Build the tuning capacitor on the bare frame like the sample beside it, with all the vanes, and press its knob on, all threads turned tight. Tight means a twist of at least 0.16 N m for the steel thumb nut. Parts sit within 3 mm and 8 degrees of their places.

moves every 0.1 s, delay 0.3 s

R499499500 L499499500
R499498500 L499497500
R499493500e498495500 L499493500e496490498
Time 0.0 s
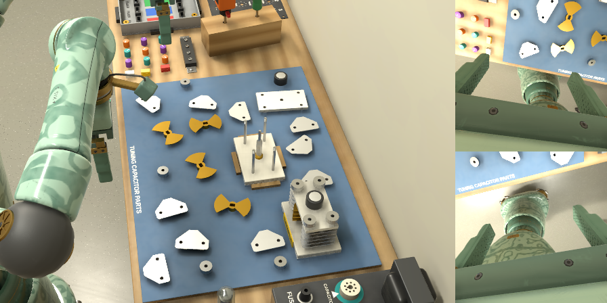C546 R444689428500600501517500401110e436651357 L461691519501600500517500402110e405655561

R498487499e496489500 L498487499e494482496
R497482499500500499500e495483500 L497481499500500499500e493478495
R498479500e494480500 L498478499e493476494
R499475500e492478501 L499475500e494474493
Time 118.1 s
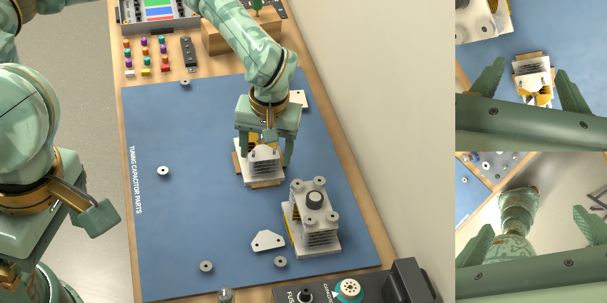C546 R450639339500600500470500405110e393602297 L512718451501600500403501524070e471656511

L499539460500542500500
L500532474499528499500
L500519488499514499500
L500509496
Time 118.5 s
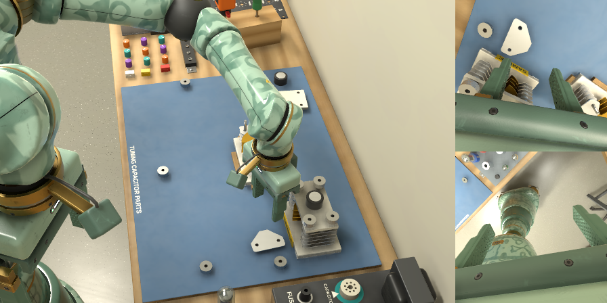C546 R450639338500600500470500405110e393602297 L512729427499600500456499590054e476665491

L500503499500501499500
hold
hold
L499502501
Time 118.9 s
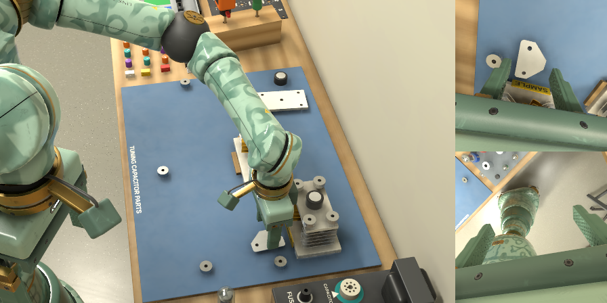C546 R450639339500600500470500405110e393602297 L513737422500600500475500597054e475671482

L499506501
L500511501
L500514501
L499512500
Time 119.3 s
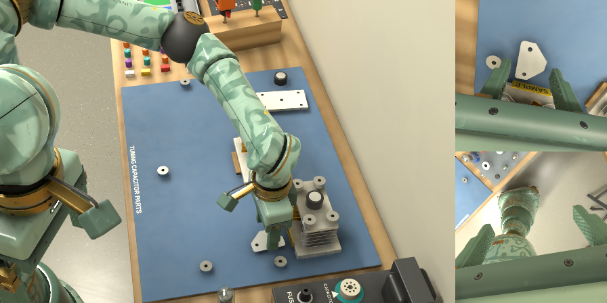C546 R450639338500600500470500405110e393602297 L512738421500600500475500597054e475672482

L499507500
L500503500
hold
hold
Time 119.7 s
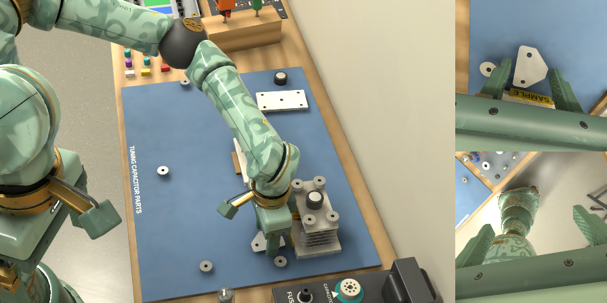C546 R450639338500600500470500405110e393602297 L512743422500600500475500597054e473674481

L499500500500500500460
L499500501500500500460
L499499501500500500460
L500499500500500500490
L500498500500500500490
